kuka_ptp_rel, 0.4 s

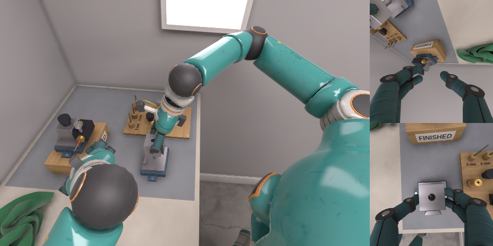R joints 110 50 -71 112 83 -80 148, 481 -9 117, 29 19 -94, 50 -87 -2, 41, tips 0 -28 145, 12 30 146, -12 30 146. L joints 71 64 -21 134 56 -94 -16, 518 172 202, 73 -19 -65, 3 97 -25, 34, tips 0 26 146, 12 -25 147, -12 -25 147. Torso joints 429. Base. Camera 224 253 587, 35 -59 -73, -83 -56 4

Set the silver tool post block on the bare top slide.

R: PTP_REL {A1 -2.80, A2 -0.69, A3 -2.15, A4 0.79, A5 -4.02, A6 2.25, A7 1.11}
R: GRIP(26.5)
L: PTP_REL {A1 0.19, A2 0.04, A3 0.09, A4 0.02, A5 0.12, A6 -0.11, A7 0.02}
L: GRIP(34.0)
